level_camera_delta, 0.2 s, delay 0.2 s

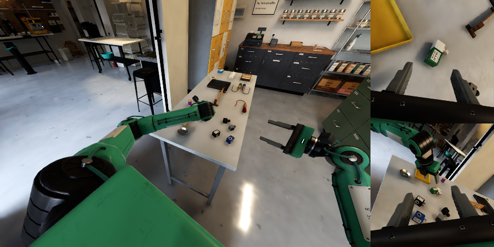R 330 352 353, -71 14 69, 45 -66 60, 64. L 117 486 627, 10 69 72, 91 -35 21, 66. Camera 1430, 0 66 75, 100 0 0

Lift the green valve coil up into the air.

R497500506500498499501 L515521518497530540498
